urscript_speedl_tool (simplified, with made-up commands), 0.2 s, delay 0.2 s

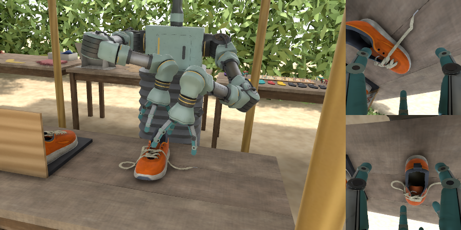R -61 401 1078, -19 98 -3, 71 11 -69, 142, tips 0 -82 147, 71 41 147, -71 41 147. L 18 410 920, -25 97 4, 90 25 -35, 142, tips 0 83 146, 71 -41 147, -71 -41 147. Base. Camera 535, 1 32 95, 100 -5 0

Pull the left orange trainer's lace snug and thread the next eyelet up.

right: speedl(in_tool([0.014, 0.021, 0.086, 0.02, -0.02, -0.02]), a=5)
right: rq_move(0)
right: set_thumb([0.000, 0.000, 0.000])
right: set_index([0.000, 0.000, 0.000])
right: set_middle([0.000, 0.000, 0.000])
left: speedl(in_tool([-0.004, 0.013, 0.093, 0.00, 0.00, 0.00]), a=5)
left: rq_move(0)
left: set_thumb([0.000, 0.000, 0.000])
left: set_index([0.000, 0.000, 0.000])
left: set_middle([0.000, 0.000, 0.000])
set_base([0.000, 0.000, 0.00])
